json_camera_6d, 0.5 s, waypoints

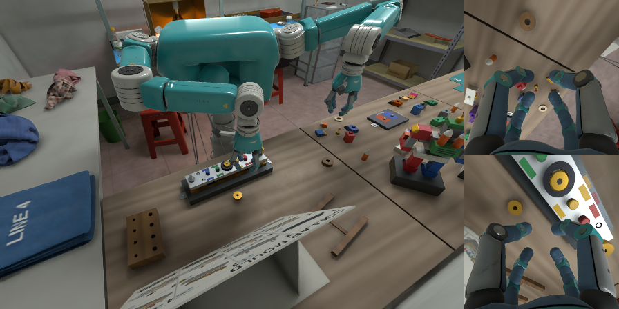R 43 27 653, 1 73 69, 84 -38 39, 38, tips 0 -26 123, 26 0 123, 0 26 123, -26 0 123. L 357 -154 720, 3 73 69, -98 15 -11, 31, tips 0 22 123, 22 0 123, 0 -22 123, -22 0 123. Base. Camera 576, -3 -73 -68
{"right": {"position": [0.043, 0.027, 0.653], "rotation": [-0.542, -0.574, 0.613, 0.840, -0.378, 0.389], "gripper": 0.038, "thumb": [0.000, -0.026, 0.123], "index": [0.026, 0.000, 0.123], "middle": [0.000, 0.026, 0.123], "ring": [-0.026, 0.000, 0.123]}, "left": {"position": [0.357, -0.154, 0.720], "rotation": [0.187, 0.669, -0.719, -0.982, 0.151, -0.114], "gripper": 0.031, "thumb": [0.000, 0.022, 0.123], "index": [0.022, 0.000, 0.123], "middle": [0.000, -0.022, 0.123], "ring": [-0.022, 0.000, 0.123]}, "base": [0.000, 0.000, 0.000]}

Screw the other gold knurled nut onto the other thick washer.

{"right": {"position": [0.022, 0.074, 0.643], "rotation": [-0.845, -0.347, 0.406, 0.533, -0.591, 0.605], "gripper": 0.038, "thumb": [0.000, -0.026, 0.124], "index": [0.025, 0.000, 0.123], "middle": [0.000, 0.025, 0.122], "ring": [-0.025, 0.000, 0.122]}, "left": {"position": [0.357, -0.154, 0.720], "rotation": [0.187, 0.669, -0.719, -0.982, 0.152, -0.114], "gripper": 0.031, "thumb": [0.000, 0.022, 0.123], "index": [0.022, 0.000, 0.123], "middle": [0.000, -0.022, 0.123], "ring": [-0.022, 0.000, 0.123]}, "base": [0.000, 0.000, 0.000]}
